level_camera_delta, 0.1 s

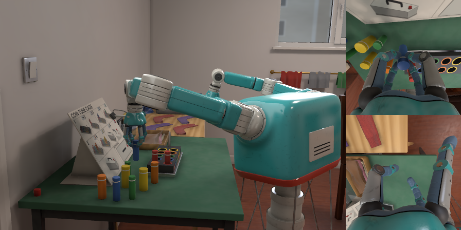R 204 330 1834, -19 97 16, 57 24 -78, 31, tips 0 -22 123, 90 0 114, 0 22 123, -96 0 108. L -140 351 1241, 1 100 1, -60 0 80, 19, tips 0 15 123, 15 0 123, 0 -17 122, -17 0 122. Base. Camera 481, 0 19 98, 100 -1 0

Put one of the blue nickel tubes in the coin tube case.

R500500500t500500500i504500497m500500500r500500501 L519488532500498500485t500485492i479500488m500520489r520500489 B500500500
